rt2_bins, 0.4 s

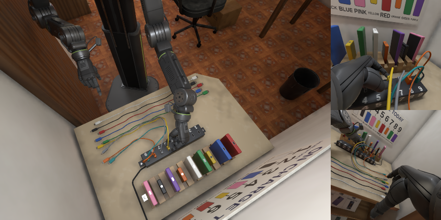R 407 81 142, 18 24 -96, 88 39 26, 60, tips 13 -11 103, 13 88 104, 5 36 63, -9 33 56, -18 33 50. L 593 402 69, 50 -52 -69, -72 -69 0, 4, tips 13 -28 105, 13 -52 106, 5 -37 56, -8 -35 50, -18 -34 45. Base. Camera 763 405 759, -42 -6 -90, -16 99 1

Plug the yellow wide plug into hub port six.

0 128 128 128 128 128 128 64 128 128 128 128 128 128 128 128 128 128 128 128 128 128 128 129 128 127 128 128 101 255 127 125 126 129 132 126 128 128 128 128 128 127 128 128 128 128 128 128
